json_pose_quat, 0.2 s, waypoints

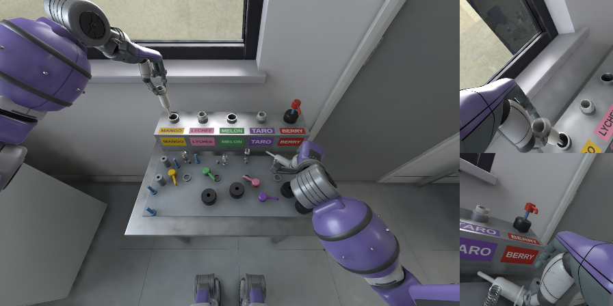R 455 -221 94, 39 -4 -92, 78 -52 35, 26, tips 15 18 124, 15 75 126, 7 43 74, -10 40 65. L 613 217 254, 1 -1 -100, -94 35 -1, 13, tips 15 -26 124, 15 -64 126, 7 -45 63, -10 -43 55. Base. Head 0 55. Camera 157 0 547, 57 0 -82, 0 -100 0
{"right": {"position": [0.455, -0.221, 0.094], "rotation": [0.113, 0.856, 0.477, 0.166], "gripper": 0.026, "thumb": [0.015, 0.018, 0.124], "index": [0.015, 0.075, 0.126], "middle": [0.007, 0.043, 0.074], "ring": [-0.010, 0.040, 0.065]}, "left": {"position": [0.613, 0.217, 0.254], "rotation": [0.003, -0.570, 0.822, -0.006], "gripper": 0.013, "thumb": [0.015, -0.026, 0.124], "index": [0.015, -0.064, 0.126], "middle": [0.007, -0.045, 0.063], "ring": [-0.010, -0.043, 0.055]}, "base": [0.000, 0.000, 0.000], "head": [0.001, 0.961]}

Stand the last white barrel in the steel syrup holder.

{"right": {"position": [0.457, -0.219, 0.093], "rotation": [0.122, 0.863, 0.459, 0.171], "gripper": 0.027, "ring": [-0.010, 0.040, 0.066]}, "left": {"position": [0.622, 0.217, 0.250], "rotation": [0.006, -0.571, 0.821, -0.008], "gripper": 0.000, "thumb": [0.016, -0.040, 0.120], "index": [0.017, -0.049, 0.121], "ring": [-0.010, -0.043, 0.056]}, "head": [-0.001, 0.960]}
